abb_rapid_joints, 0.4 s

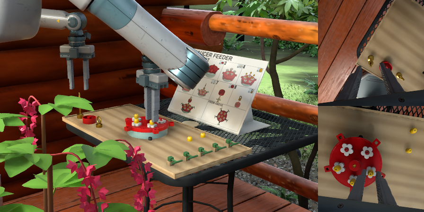R joints 35 39 -54 106 -130 96 74, 521 -241 816, 0 0 -100, -38 -93 0, 26. L joints 65 31 -86 100 -112 85 87, 571 131 876, 0 0 -100, 31 -95 0, 49. Torso joints 820. Camera -816 -1031 1292, 84 48 -27, 50 -87 0
T_ROB_R: MoveAbsJ [35.1,39.0,-53.6,106.4,-129.7,96.0,73.7], vmax, fine, tool0;
T_ROB_R: g_MoveTo 26.0;
T_ROB_L: MoveAbsJ [65.2,31.3,-85.7,100.2,-112.5,84.9,87.2], vmax, fine, tool0;
T_ROB_L: g_MoveTo 49.2;
Set_torso [820.1];

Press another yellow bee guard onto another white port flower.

T_ROB_R: MoveAbsJ [34.8,46.2,-50.6,101.3,-125.4,90.7,63.9], vmax, fine, tool0;
T_ROB_R: g_MoveTo 31.0;
